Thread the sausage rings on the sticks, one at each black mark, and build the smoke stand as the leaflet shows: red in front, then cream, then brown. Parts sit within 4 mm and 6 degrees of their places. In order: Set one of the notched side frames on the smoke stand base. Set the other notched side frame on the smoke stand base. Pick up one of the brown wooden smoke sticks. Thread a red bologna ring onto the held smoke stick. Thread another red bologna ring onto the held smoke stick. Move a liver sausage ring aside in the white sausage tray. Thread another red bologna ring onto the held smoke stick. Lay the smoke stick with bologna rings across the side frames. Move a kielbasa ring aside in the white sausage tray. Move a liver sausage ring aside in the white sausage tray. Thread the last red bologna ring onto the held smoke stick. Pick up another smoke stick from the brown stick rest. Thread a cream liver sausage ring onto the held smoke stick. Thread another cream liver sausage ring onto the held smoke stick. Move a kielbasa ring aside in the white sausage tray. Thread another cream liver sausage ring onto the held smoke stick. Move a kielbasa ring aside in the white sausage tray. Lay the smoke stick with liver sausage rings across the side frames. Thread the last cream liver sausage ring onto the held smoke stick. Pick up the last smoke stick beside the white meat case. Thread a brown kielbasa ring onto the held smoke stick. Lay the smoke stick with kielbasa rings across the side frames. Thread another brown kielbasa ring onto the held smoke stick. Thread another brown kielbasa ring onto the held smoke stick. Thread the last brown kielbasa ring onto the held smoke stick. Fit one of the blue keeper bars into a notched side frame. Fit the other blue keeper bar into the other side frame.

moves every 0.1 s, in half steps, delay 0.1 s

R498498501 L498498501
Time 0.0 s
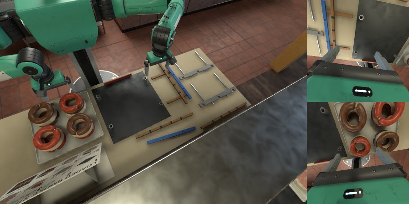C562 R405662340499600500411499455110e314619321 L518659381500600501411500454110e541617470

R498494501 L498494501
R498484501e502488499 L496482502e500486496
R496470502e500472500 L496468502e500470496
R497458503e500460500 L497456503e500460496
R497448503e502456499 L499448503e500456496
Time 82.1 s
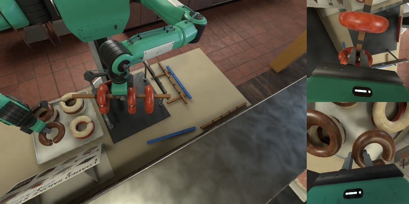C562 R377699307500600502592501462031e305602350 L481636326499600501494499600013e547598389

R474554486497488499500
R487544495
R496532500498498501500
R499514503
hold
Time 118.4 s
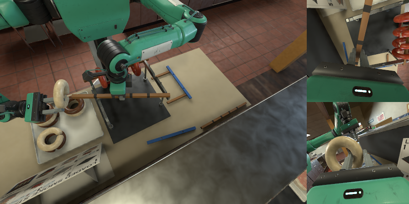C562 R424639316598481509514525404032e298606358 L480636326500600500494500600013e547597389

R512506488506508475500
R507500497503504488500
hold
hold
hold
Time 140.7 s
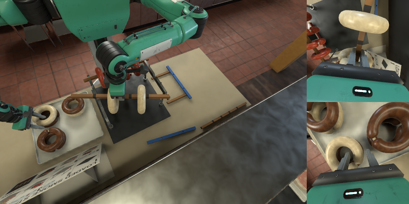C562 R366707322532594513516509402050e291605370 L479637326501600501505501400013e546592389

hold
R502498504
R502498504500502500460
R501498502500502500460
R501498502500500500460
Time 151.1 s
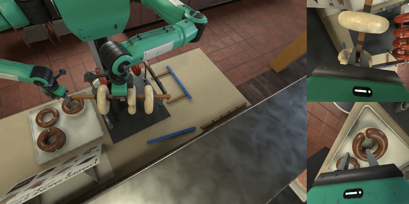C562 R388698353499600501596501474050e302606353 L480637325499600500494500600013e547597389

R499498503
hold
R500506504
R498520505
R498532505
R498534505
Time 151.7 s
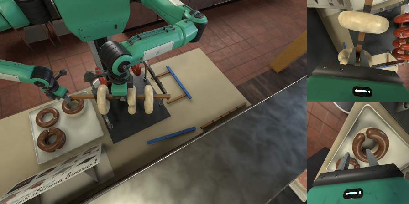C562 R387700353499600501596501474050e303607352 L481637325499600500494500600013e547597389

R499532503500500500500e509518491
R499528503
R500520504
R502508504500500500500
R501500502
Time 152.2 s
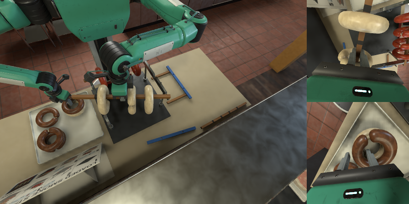C562 R387709354499600501596501474050e305610350 L480637325499600500494500600013e547597389

hold
R501496502500500500460
R502498504500500500460
R501498502500500500465
R499498503
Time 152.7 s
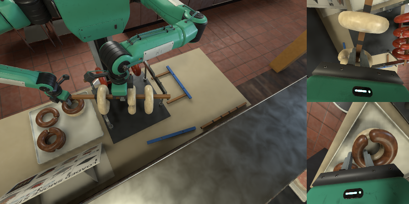C562 R387709354499600502596501474032e305610350 L480637325499600500494500600013e547597389

hold
hold
hold
hold
R504482498
R509466491
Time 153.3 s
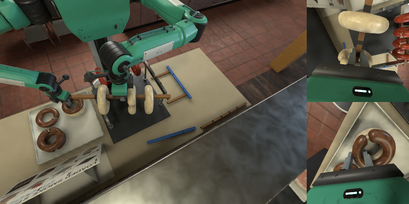C562 R387709354499600502596502474031e305610350 L481637325499600500494500600013e547597389

R522464470
R534470445
R548482423e546494452
R553494410497500499500e558494445
R553502410e557496447
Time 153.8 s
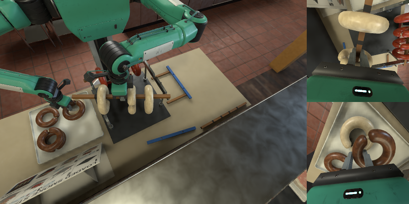C562 R396702339498600502596502474031e310609345 L481637325499600500494500600013e547597389

R548506418
R536520439497500499500
R524532461
R511536482
R505530496
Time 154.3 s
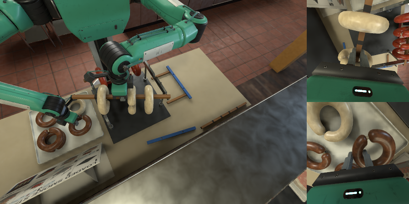C562 R406709321498600501596502474031e323610334 L481637325499600500494500600013e547597389

R501514502
R501502502
hold
hold
R499506503498500501500
R496516502497500503500
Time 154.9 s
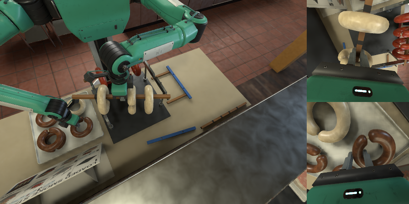C562 R406712321498600500596502474031e325612332 L481637325499600500494500600013e547597389

R496520502
R498516501
R501508502
hold
hold
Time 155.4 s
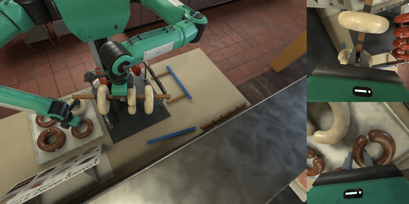C562 R405717321497600500596502474031e327614332 L481637325499600500494500600013e547597389

hold
R501496502500500500500
hold
hold
hold
R502498504500500500519
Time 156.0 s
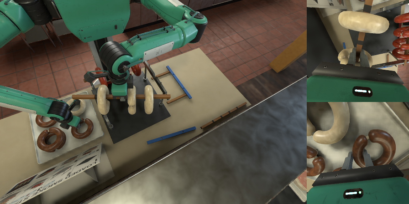C562 R405717320498600500596502474031e327614332 L481637325499600500494500600013e547597389

hold
hold
hold
hold
R499486503498500501500
R500470504
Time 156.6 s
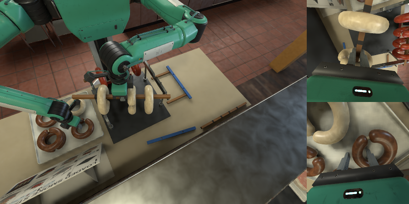C562 R406717321497600500596503474050e327614332 L481637325499600500494500600013e547597389

R501454513503502501500
R504444527511502499500
R506446552525504497500
R510454579540508495500
R510476588541508494500e495496502
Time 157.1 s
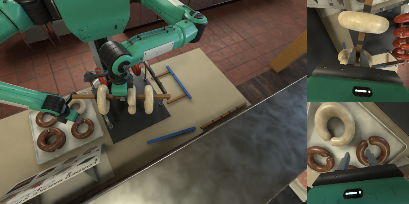C562 R406704329499599513596505472050e323611334 L481637325499600500494500600013e547597389

R509500582535508495500
R508516560523506496500
R505522535510502498500
R501516517
R502506508
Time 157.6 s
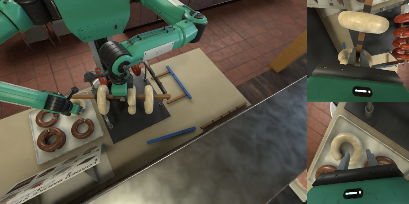C562 R408706344503594534595509468050e323612334 L481637325499600500494500600013e547597389

hold
hold
R502512508
R501524513502500499500
R500528515
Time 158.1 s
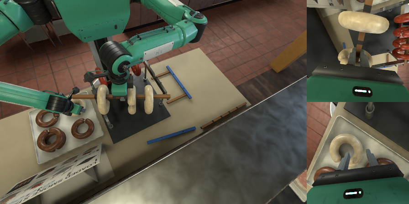C562 R408709345503594535595508469050e323613334 L481637325499600500494500600013e547597389

R502528514500502500500
R502526514
R501522513
R502512508
hold
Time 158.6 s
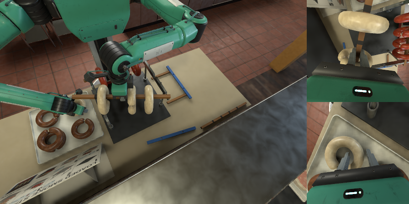C562 R409716348504593535594509468050e325617333 L481637325499600500494500600013e547597389

hold
R499498503500500500460
R501498502500500500460
R501498502500500500460
R502496504500500500466
hold
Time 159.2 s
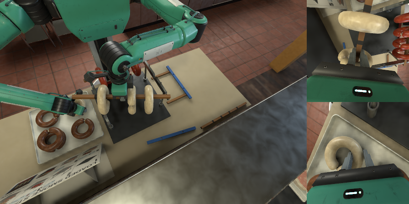C562 R409716348504593535594509468033e325618333 L481637325499600500494500600013e547597389

hold
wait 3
R499478503
R500454500500502500500
R501426497503508497500
R500404496505516491500e457460526
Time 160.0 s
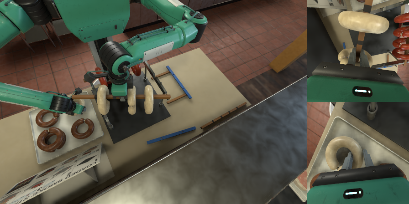C562 R409712348504593535594508467032e324616334 L481637325499600500494500600013e547597389

R500390487510530484500
R502382479515540480500
R500378476518546476500
R499378474517548475500
R502378471517548475500
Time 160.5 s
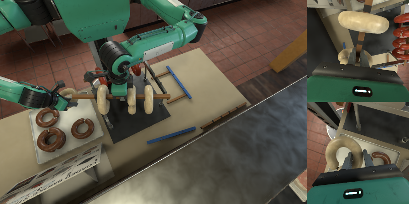C562 R409679342534586539578498437032e303606352 L480637325499600500494500600013e547597389

R504380470520546471500
R507390468523544468500
R513404466524542465500
R519422465526538462500
R524436465528534456500
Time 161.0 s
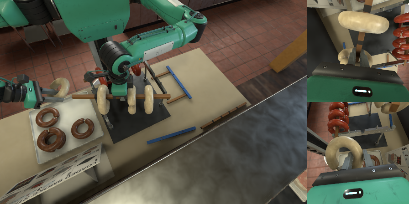C562 R410653334568566533547496412032e294604365 L481637325499600500494500600013e547597389

R526450466528528454500
R527460468528526454500
R529470467529524452500
R529480467528522450500
R531488466528518450500
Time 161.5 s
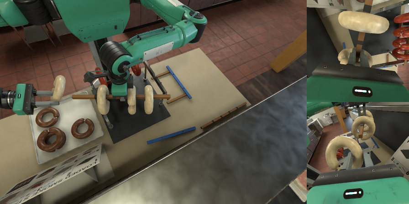C562 R417640323595522523522508403032e293605367 L480637325499600500494500600013e547597389

R532494468528516450500e536516444
R530500469525514453500e541518441
R525502473520512458500
R518504483514510469500
R513502490511506480500
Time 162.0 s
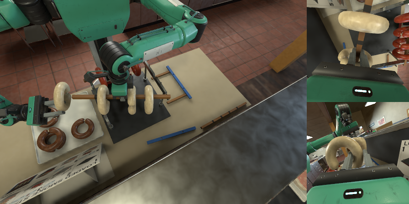C562 R425640314597475508515524404032e301609354 L481637325499600500494500600013e547597389

R505498498506504489500
hold
hold
hold
hold
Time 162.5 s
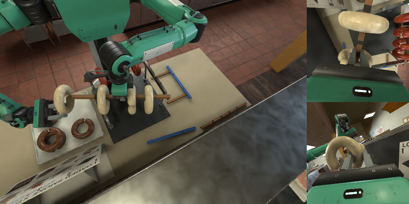C562 R427640312594466503514527405032e304612351 L481637325499600500494500600013e547597389

hold
R519494509501498497500
R541492512
R565494512
R579496510
R581498509
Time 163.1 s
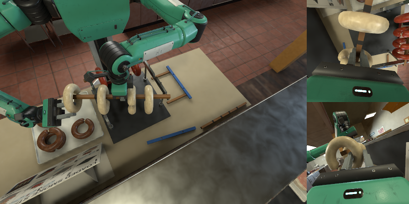C562 R437640313593465504515528405032e308614347 L481637325499600500494500600013e547597389

R572502509e553516456
R557504509e547512463
R545504508e535516475
R537506505
R536506506
